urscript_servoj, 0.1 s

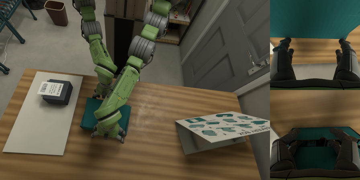R joints -22 -20 75 54 41 -127 -18, 495 -48 894, 16 -1 -99, 11 99 0, 80, tips 19 -48 147, 18 48 147, -18 48 147, -18 -48 147. L joints -20 47 31 15 29 -102 -44, 683 -11 908, 14 -1 -99, 10 99 1, 126, tips 18 74 146, 18 -74 147, -18 -74 146, -18 74 147. Torso joints 709. Base. Camera 780 26 1637, -44 10 -89, -5 99 13
servoj([-0.3914, -0.3405, 1.3121, 0.9505, 0.7076, -2.2154, -0.3084]) # right
rq_move(94) # right
set_thumb([0.019, -0.048, 0.147]) # right
set_index([0.018, 0.048, 0.147]) # right
set_middle([-0.018, 0.048, 0.147]) # right
set_ring([-0.018, -0.048, 0.147]) # right
servoj([-0.3509, 0.8184, 0.5359, 0.2665, 0.5131, -1.7864, -0.7645]) # left
rq_move(0) # left
set_thumb([0.018, 0.074, 0.146]) # left
set_index([0.018, -0.074, 0.147]) # left
set_middle([-0.018, -0.074, 0.146]) # left
set_ring([-0.018, 0.074, 0.147]) # left
set_torso([0.709])
set_base([0.000, 0.000, 0.0000])

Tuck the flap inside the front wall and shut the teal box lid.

servoj([-0.3867, -0.3364, 1.3118, 0.9437, 0.7149, -2.2173, -0.3082]) # right
rq_move(93) # right
servoj([-0.3496, 0.8105, 0.5376, 0.2683, 0.5186, -1.7847, -0.7722]) # left
rq_move(17) # left
set_thumb([0.019, 0.071, 0.148]) # left
set_index([0.018, -0.073, 0.147]) # left
set_ring([-0.018, 0.074, 0.146]) # left
set_base([0.000, 0.000, -0.0002])
